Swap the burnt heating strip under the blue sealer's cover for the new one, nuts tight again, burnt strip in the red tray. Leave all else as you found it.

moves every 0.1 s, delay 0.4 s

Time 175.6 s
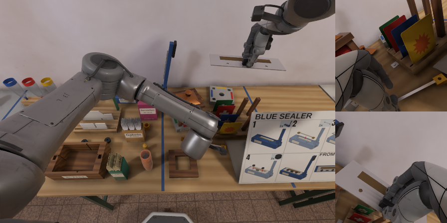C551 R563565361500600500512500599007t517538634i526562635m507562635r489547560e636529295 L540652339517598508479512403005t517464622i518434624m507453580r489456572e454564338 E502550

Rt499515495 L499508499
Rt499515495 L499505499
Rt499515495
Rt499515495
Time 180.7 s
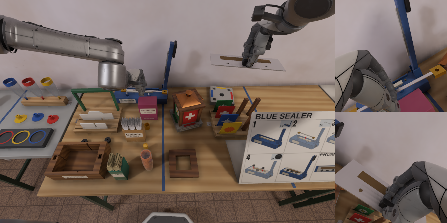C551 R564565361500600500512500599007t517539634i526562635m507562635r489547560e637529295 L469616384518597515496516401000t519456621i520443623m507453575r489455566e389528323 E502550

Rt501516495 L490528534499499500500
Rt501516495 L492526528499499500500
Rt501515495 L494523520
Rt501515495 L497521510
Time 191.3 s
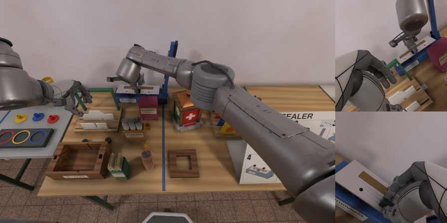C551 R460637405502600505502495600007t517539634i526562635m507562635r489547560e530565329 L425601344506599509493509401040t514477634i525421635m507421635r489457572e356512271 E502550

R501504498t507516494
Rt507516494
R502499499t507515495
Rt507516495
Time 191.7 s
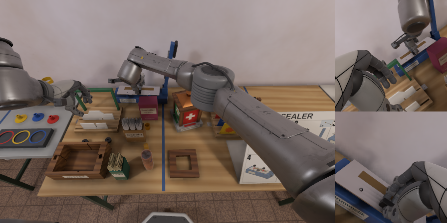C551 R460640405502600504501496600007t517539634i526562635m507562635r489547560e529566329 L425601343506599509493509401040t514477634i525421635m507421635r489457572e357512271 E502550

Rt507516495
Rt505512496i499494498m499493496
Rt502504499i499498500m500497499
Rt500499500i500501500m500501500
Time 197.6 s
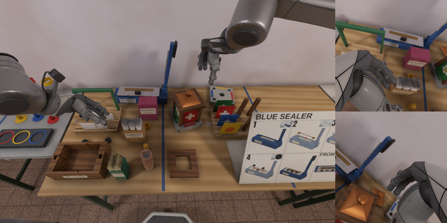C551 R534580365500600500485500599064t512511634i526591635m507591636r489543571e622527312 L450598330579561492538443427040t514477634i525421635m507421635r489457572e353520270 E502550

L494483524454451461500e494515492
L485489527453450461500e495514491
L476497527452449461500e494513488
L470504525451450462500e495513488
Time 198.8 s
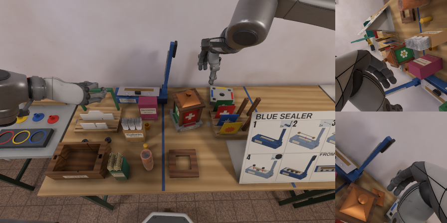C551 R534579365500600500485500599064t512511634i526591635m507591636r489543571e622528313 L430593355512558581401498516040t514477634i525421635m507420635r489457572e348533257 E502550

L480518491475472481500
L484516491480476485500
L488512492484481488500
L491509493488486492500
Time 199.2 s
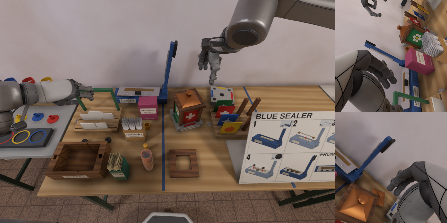C551 R534579365500600500485500599064t512511634i526591635m507591636r489543571e622528313 L417605353507589545416530454040t514477634i525421635m507420635r489457572e347534253 E502550

L495505495493491495500
L498502496497496498500
hold
L501498498500500500500
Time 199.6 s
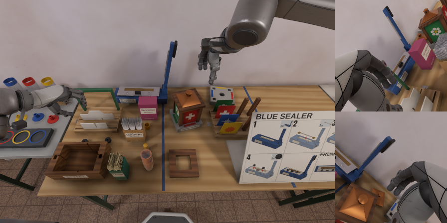C551 R534579365500600500485500599064t512511634i526591635m507591636r489543571e622528313 L411612349517596522443528423040t514477634i525421635m507420635r489457572e347533251 E502550

hold
hold
L509503488497500503500
L518505479493501505500e501498505
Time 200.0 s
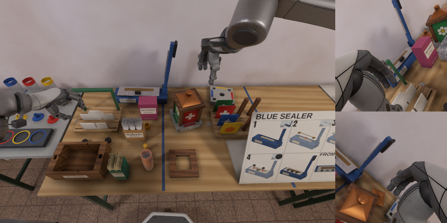C551 R534579365500600500485500599064t512511634i526591635m507591636r489543571e622528313 L410613348519596518449526418040t514477634i525421635m507420635r489457572e347533250 E502550

L525499482493505506500
L528495488493509506500
L523502495495514505500
L516513499497518504500
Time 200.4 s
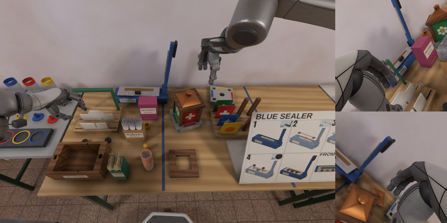C551 R534579365500600500485500599064t512511634i526591635m507591636r489543571e622528313 L412614346517597515448522417040t514477634i525421635m507420635r489457572e347533251 E502550

L511521501499519503500
L510523500499519502500
L509524500500519502500
L509525500500519503500
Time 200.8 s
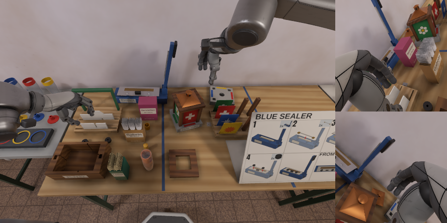C551 R534580365500600500485500599064t512511634i526591635m507591636r489543571e621528313 L421616342511599504434511425040t514477634i525421635m507420635r489457572e347535259 E502550

L509526500500519503500
L508526500500519503500
L507526500501519503500
L507527499501519503500
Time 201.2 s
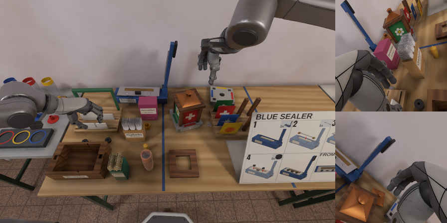C551 R534580365500600500485500599064t512511634i526591635m507591636r489543571e622528313 L425626342508600501416508447040t514477634i525421635m507420635r489457572e349544268 E502550

L508527499500519503500
L508525499501518503500
L507522499501516502500
L505518499501513502500
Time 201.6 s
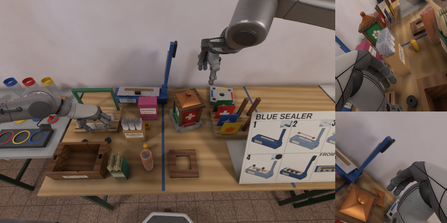C551 R534580365500600500485500599064t512511634i526591635m507591636r489543571e622528312 L428638342504600499404504472040t514477634i525421635m507420635r489457572e352554276 E502550

L503510499501508501500
hold
L501499499
hold
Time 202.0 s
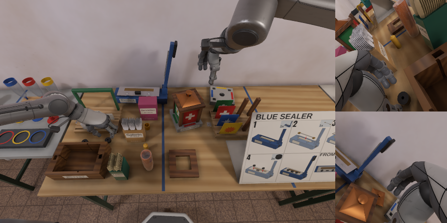C551 R534580365500600500485500599064t512511634i526591635m507591636r489543571e622528312 L431649342501600499400501498040t514477634i525421635m507420635r489457572e356563283 E502550

L501500499t500499500i500501500m500502500
L500505498i501500500m500501500
L499511496t500493499i500503500m500503499r500500499
L499512496t500499500i500501500m500501500
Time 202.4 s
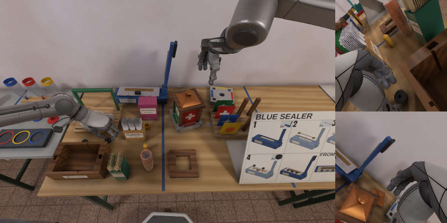C551 R534580365500600500485500599064t512511634i526591635m507591636r489543571e622528313 L431651342501600500400501502040t514477634i525421635m507420635r489457572e356564284 E502550

L499510498t500499500
L500505499t500492498i499504499m500504499r500500499
Lt500501500i500501500m500501500r500500501
Lt500498500i500502500m500502500r500500501
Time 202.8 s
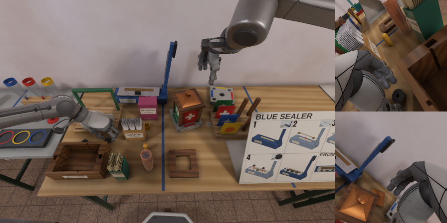C551 R534580365500600500485500599064t512511634i526591635m507591636r489543571e622528312 L431654341501600500400501502035t515474634i526423635m507423635r489457571e357566283 E502550

Lt500493499i500504500m500504500r500499497
L501499499t500500501i500501501m500502501r500499500
Lt500499501i500503500m500504500r500500501
Lt500498501i500506500m500506500
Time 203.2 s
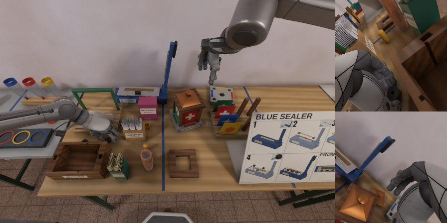C551 R534580365500600500485500599064t512511634i526591635m507591636r489543571e622528312 L431656341501600500400501502031t515472633i525425635m507425635r489457571e357567283 E502550

Lt501492501i500510500m500509500
Lt501497500i500507500m500504500
Lt500495498i500501499m500501499
Lt501486495i499504497m499504497r500500497
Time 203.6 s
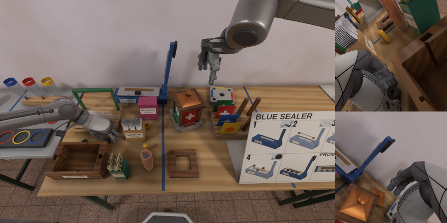C551 R534580365500600500485500599064t512511634i526591635m507591636r489543571e622528312 L431656341501600500400501502025t515469634i525428635m507429635r489456571e357567283 E502550

Lt502478492i498508496m499507496
Lt502479493i498510497m499509496r500500497
L501498499t502480494i498512497r500500497
L501494499t501481494r500500497
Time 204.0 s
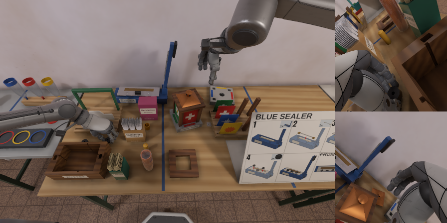C551 R534580365500600500485500599064t512511634i526591635m507591636r489543571e622528312 L431656341500600500400500502020t516467634i526431635m507432635r489456571e357567283 E502550

L500489499t501481494r500500497
L500483499t501481494r500499497
L500481499t501481494r500499497
L501487499t501481494r500499497
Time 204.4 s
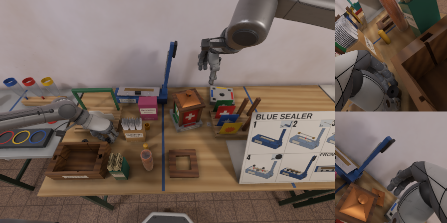C551 R534580365500600500485500599064t512511634i526591635m507591636r489543571e622528312 L431656341501600500400501502018t516466634i525430635m506433635r489456567e357567283 E502550

Lt501481494
Lt501481494r500499498
Lt501481494
L499496500500499501500t501481493m500508497r500499499
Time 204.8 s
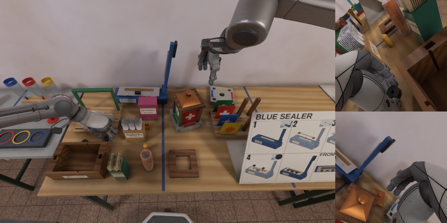C551 R534580365500600500485500599064t512511634i526591635m507591636r489543571e622528313 L431649341500600500400500502018t516466634i525431635m506433635r489455562e356563282 E502550

L494482504500494502500t501481493
L489467509500488504500t501481493
L488458514499484505500t501481494
L491455520499482505500t500481494e498474501
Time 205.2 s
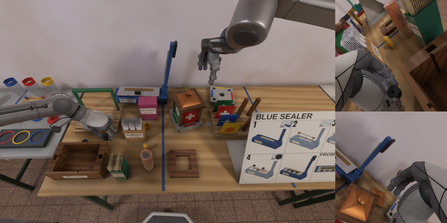C551 R534580365500600500485500599064t512511634i526591635m507591636r489543571e622528312 L430649342500600500400500502018t516466634i525431635m506433635r489454560e356563282 E502550

L500457527499482504500t500481494e503480510
L511462533499484504500t500481494
L522471537499487503500t500481494
L530479539500490502500t500480494
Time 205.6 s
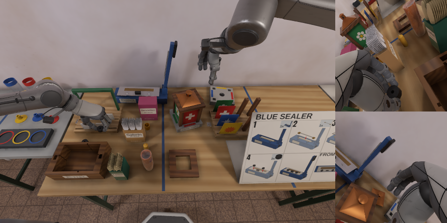C551 R534580365500600500485500599064t512511634i526591635m507591636r489543571e622528313 L425633348494600498402494480018t516466634i525431635m506433635r489454560e354552281 E502550

L536487539501492501500t500480494
L538492538501494500500t500480493
L539495537501493500500t500481493
L539498536501491500500t500481493
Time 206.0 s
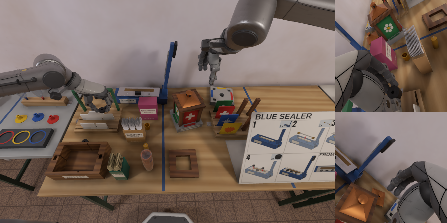C551 R534580365500600500485500599064t512511634i526591635m507591636r489543571e622528313 L433621363490599495409489461018t516466634i525431635m506433635r489454560e359552292 E502550

L539502536502488499500t500481494
L538506535502486498500t500481494
L533510531503483498500t500481494
L527513525503482498500t500481494
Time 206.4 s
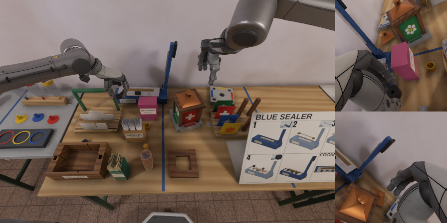C551 R534580365500600500485500599064t512511634i526591635m507591636r489543571e621528312 L451618382491599493415489449018t516466634i525431635m506433635r489454560e371558308 E502550

L521514520504481498500t499481494e522520512
L518516516504481498500t499481494e520520509
L516517514504481498500t499481494
L516517514503482498500t499481494
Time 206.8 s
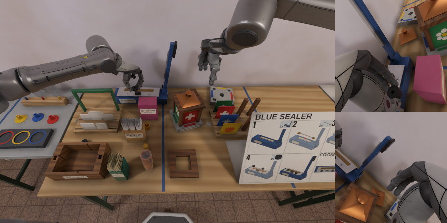C551 R534580364500600500485500599064t512511634i526591635m507591636r489543571e621528312 L463622394495600494428492431018t516466634i525431635m506433635r489454560e384565318 E502550

L515517513503483499500t499481494
L513517511503484499500t499481493
L508517506503489499500t499481493
L504516502502495500500t499481494
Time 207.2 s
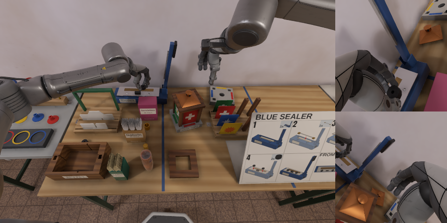C551 R534580364500600500485500599064t512511634i526591635m507591636r489543571e621528312 L471629403499600497452497412018t516466634i525431635m506433635r489454560e392574321 E502550

L501510500t499481494
Lt499481494
Lt499481494
Lt499481494
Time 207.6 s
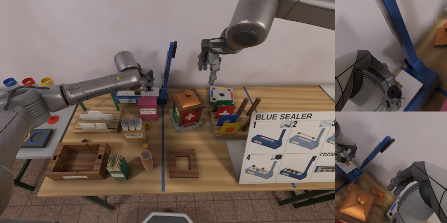C551 R534580364500600500485500599064t512511634i526591635m507591636r489543571e621528312 L474635405500600500464500407018t516466634i525431635m506433635r489454560e398581322 E502550

Lt499481494
Lt498481494m500507497
Lt498481494
L499499499t498481494
Lt498481494
Lt498481494
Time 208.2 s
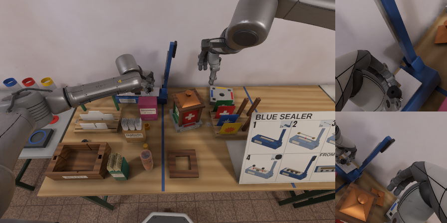C551 R534580364500600500485500599064t512511634i526591635m507591636r489543571e621528312 L474636406500600500464500407018t516466634i525431635m507433635r489454560e399582322 E502550

Lt498481494
Lt498481494
L499500498t498481494
L498502497t498481494
L498504496t498481494
L499504497t498481494
L500504499t498481494
L500504499t498481494
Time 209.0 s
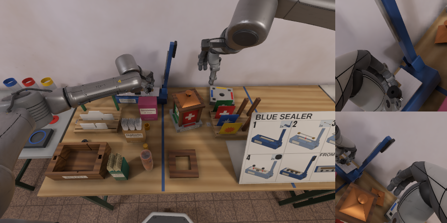C551 R534580364500600500485500599064t512511634i526591635m507591636r489543571e621528312 L474637405500600500464500407018t516467634i525431635m507433635r489454560e398582321 E502550

L500503499t498481494
Lt498481494
Lt497481494
L500499498t497481494
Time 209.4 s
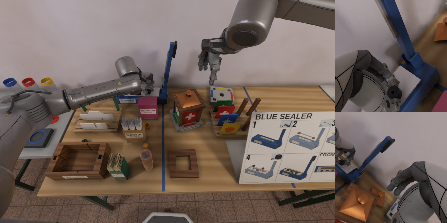C551 R534580364500600500485500599064t512511634i526591635m507591636r489543571e621528312 L473639405500600500464500407018t516466634i525431635m507433635r489454560e398584321 E502550

Lt497481494
L500499499500510500500t497481494
L500499499500529500500t497481494
L500498498500541500500t497481494i498512496
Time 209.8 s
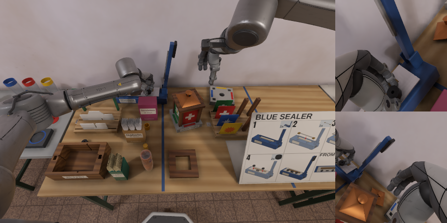C551 R534580364500600500485500599064t512511634i526591635m507591636r489543571e621528312 L473639405500600500464500407018t516466634i525431635m507433635r489454560e398584320 E502550

L499498498500543500500t497481494
L499498499500542500500t497482494
L499497499499542500500t497482494i499513496
L500497499499543500500t497482494
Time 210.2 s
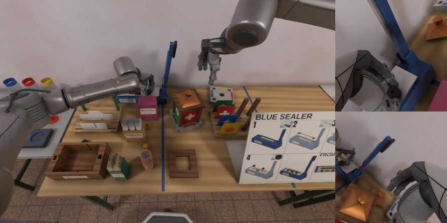C551 R534580364500600500485500599064t512511634i526591635m507591636r489543571e621528312 L473640405500600500440500420018t516466634i525431636m507433635r489454560e396577322 E502550

L500497499499546500500t497482494
L500496498500542499500t498491497i499506498m500504499
L501497497500532499500t500499500i499500500m499500500
L500497497500508501500t500501500i499499500m500499500
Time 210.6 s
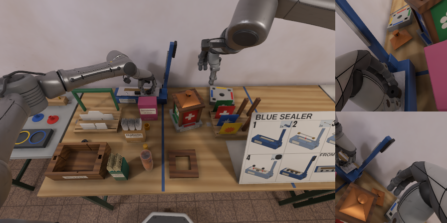C551 R534580364500600500485500599064t512511634i526591635m507591636r489543571e621528312 L473640405499600500405499470018t516466634i526430635m507433635r489454560e404571329 E502550

L499497498500478502500i500499500
L498497498500458501500t500499500m500499500e453500485
L498499497500452500500t500500499i500499500m500499500
L499499498501454499500t500503499i500496499m500497499
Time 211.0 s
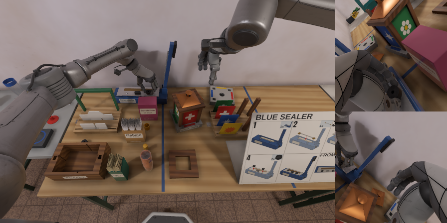C551 R534580364500600500485500599064t512511634i526591635m507591636r489543571e621528312 L474639405501600500402501521021t515468634i525430636m506432635r489454560e418570333 E502550

L500500498501458499500i500496500m500497499
L502500497501459499500
L503499497501457499500t500502500i500500501r500502504
L502499498502455499500t500501501i500502500r500501506
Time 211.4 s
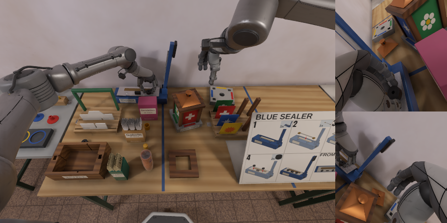C551 R534579364500600500485500599064t512511634i526591635m507591636r489543571e622528312 L473639405498600499407498464024t516468634i526427636m506429636r489454560e400569327 E502550

L502499499502452499500t500501501m500500501r500501506
L502499499502451500500r500501506
L502499499501451500500r500501505
L502499499501450500500
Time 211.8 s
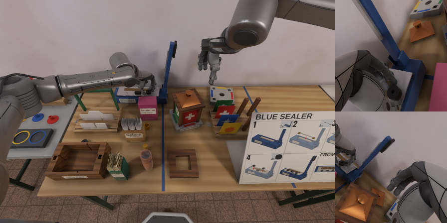C551 R534580364500600500485500599064t512511634i526591635m507591636r489543571e621528312 L473639405499600498445498416030t515472633i526424636m506426635r489455563e397576323 E502550

L502499499501450501500e547515510
L502498499501456501500t500497500i500504500m500504500r500500501
L502498498501467501500t501494500i500507500m500507500
L500499498500489501500t501491500i500510500m500510500
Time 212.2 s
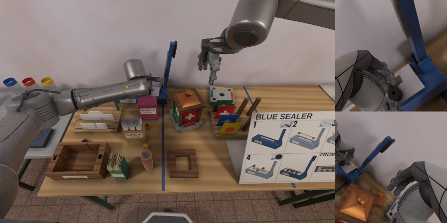C551 R534580364500600500485500599064t512511634i526591635m507591636r489543571e621528312 L473639405501600499513499401030t515472634i526426636m506426636r489456570e409587324 E502550

L499499499500519501500t502491500i500506500m500506500e484494499
L499499499501540501500t500497499i499503499m500502499
L499500498501548500500t501488496i499506497m500505496r500500497e457486492
L499500498500550499500t502480493i498510496m500508495
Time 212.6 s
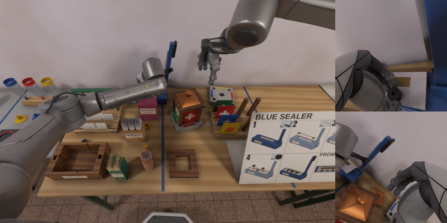C551 R534580364500600500485500599064t512511634i526591635m507591636r489543571e621528312 L474639405501600500563499423022t515469634i526430636m506431636r489456571e421590326 E502550

L499499499500550499500t502479493i498511496m500509496r500500497
L500498499500550499500t502479493i498513496m500510496r500500497
L500498499500549499500t502480493r500500497
L500498499500547498500t502480493r500500497
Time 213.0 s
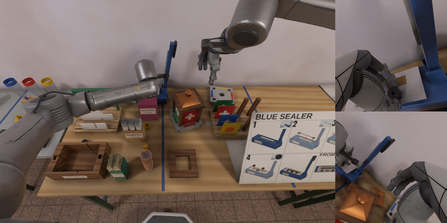C551 R534580364500600500485500599064t512511634i526591635m507591636r489543571e622528312 L474639405499600500512500401019t516467634i526431636m506433635r489456570e405585323 E502550

L499499499499545498500t502480493r500499497
L499499499499542499500t502480493r500499497
L499498499500540500500t501480493r500499497
L500498499500542500500t501481494r500499497
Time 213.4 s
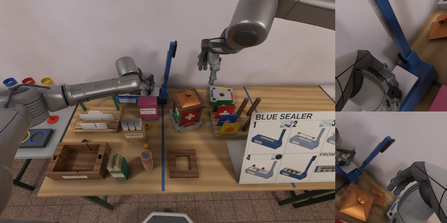C551 R534580364500600500485500599064t512511634i526591635m507591636r489543571e622528312 L474639405498600500443499418018t516466634i526431636m507433635r489456566e396573324 E502550

L500498499499546500500t501480494
L500498499499544499500t501488497i498508498m500506498
L500498498499534499500t500498500i500501500m500501500r500500501
L500498498500522500500t500501500i500499500m500499500r500501502
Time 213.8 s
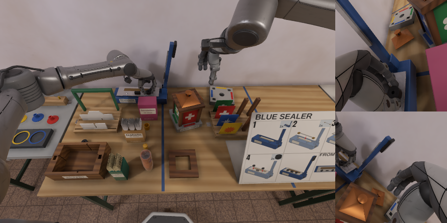C551 R534580364500600500485500599064t512511634i526591635m507591636r489543571e621528312 L473639405499600500406499466018t516466634i526431636m507433635r489455562e403568329 E502550

hold
L499499497t500500499i500500499m500499499
Lt500501500i500499500
Lt499504500i500496500m500496500
